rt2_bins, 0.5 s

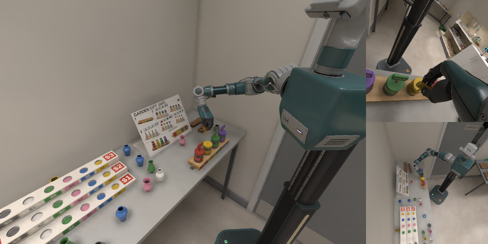R 285 -411 187, -4 8 -100, -34 94 8, 2, tips 14 39 124, 23 56 125, 6 56 125, -10 43 56, -22 42 51. Base. Camera 511 478 780, -7 -85 -53, -100 6 3

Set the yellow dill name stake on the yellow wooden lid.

0 128 161 125 127 128 193 255 127 128 128 128 128 128 128 128 128 128 128 128 128 128 128 128 128 128
